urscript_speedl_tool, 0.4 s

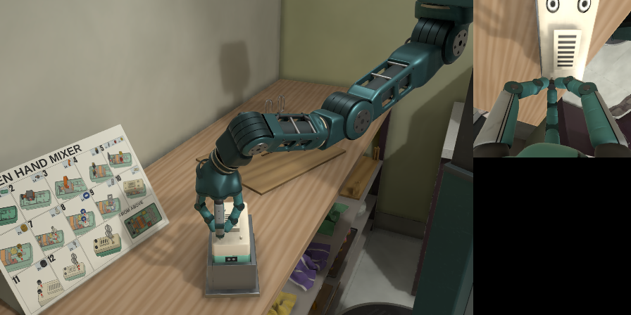R -42 545 758, 0 100 0, 87 0 -49, 11, tips 0 -15 152, 12 7 152, -11 7 152. Base. Camera 702, -1 45 89, 100 1 0

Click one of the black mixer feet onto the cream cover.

speedl(in_tool([0.002, -0.002, -0.002, 0.00, 0.00, 0.00]), a=5)
rq_move(255)
set_thumb([0.000, 0.000, 0.000])
set_index([0.000, 0.000, 0.000])
set_middle([0.000, 0.000, 0.002])
set_base([0.000, 0.000, 0.000])
